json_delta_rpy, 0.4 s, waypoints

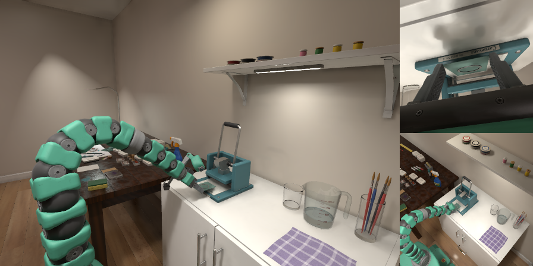R 551 98 47, 69 0 -72, 0 100 0, 70. Camera 26 -599 498, 60 77 -21, 79 -61 2

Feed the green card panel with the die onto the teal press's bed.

{"arm": {"position": {"x": 13.4, "y": -0.1, "z": 0.0}, "rotation": {"roll": 0.1, "pitch": 0.0, "yaw": 0.0}, "grip": 0.61}}
